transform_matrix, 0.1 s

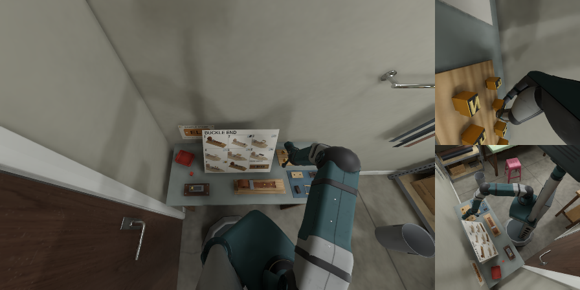R 654 316 37, 59 -22 -78, 35 94 0, 8, tips 15 31 125, 15 64 126, 6 43 70. Base. Head 55 60. Camera -22 228 904, 29 41 -87, 82 -57 0
matrix: -0.726 0.353 0.589 0.654 0.277 0.935 -0.220 0.316 -0.629 0.003 -0.777 0.037; gripper: 0.008; thumb: 0.015 0.031 0.125; index: 0.015 0.064 0.126; middle: 0.006 0.043 0.070
base: 0.000 0.000 0.000
head: 0.961 1.047

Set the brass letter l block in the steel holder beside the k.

matrix: -0.768 0.492 0.410 0.655 0.438 0.870 -0.225 0.316 -0.468 0.007 -0.884 0.036; gripper: 0.000; thumb: 0.016 0.036 0.124; index: 0.016 0.059 0.125
head: 0.959 1.047
